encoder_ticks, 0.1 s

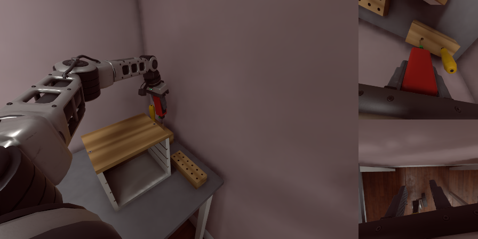R joints 84 68 -68 135 84 -96 -116, 367 -241 1090, 30 0 -95, 0 -100 0, 45. L joints 92 56 -103 46 102 -71 -11, 554 530 993, 22 -2 -98, -1 100 -2, 42. Torso joints 471. Base. Head 39 35. Camera 108 54 1361, 64 51 -57, 63 -78 0
3007,2823,1271,3579,3005,958,731,45,3097,2689,882,2569,3208,1241,1919,42,471,0,0,2048,2490,2448

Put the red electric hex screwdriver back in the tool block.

3008,2820,1271,3577,3004,957,732,45,3092,2687,877,2569,3201,1248,1922,32,471,0,0,2048,2489,2448
